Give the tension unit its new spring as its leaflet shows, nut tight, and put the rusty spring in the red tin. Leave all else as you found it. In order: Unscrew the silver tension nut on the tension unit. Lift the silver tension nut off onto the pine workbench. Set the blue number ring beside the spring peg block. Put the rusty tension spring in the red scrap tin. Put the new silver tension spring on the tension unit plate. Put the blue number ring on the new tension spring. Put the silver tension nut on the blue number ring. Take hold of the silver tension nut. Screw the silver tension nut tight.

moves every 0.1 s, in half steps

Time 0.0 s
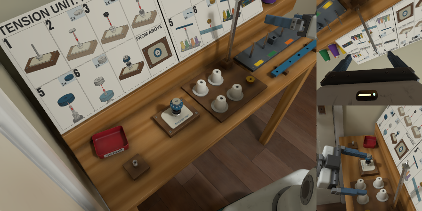C553 R568599394445531577418466454110e573540270

R500500500500500500460
R496502499498498500460
R489504495496492499460
R476510490493484496460
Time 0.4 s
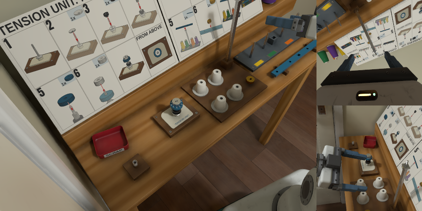C553 R566599393442533575419466452088e573540270

R465514485489476493460
R455518482485472492460
R452520480484470490460
R450520479485468488500
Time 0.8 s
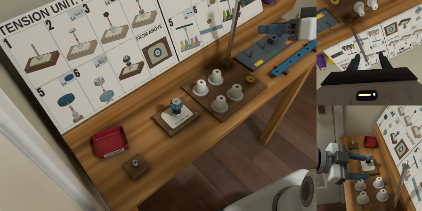C553 R557603389431544558428466440052e576539273

R450520477483466487500
R452520478483468485500
R452520478484468483500
R451520475485470484500
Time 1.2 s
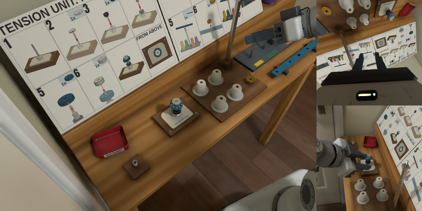C553 R546607384426557535439466429034e579538278

R452520478486470482500
R453518476486470480500
R453518476487470478500
R452516478487472478500
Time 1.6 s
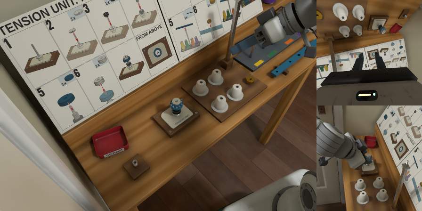C553 R536611379431571514450467420034e581538284

R452516478489472477500
R452516478492472475500
R452518478492474473500
R454518478494476474500
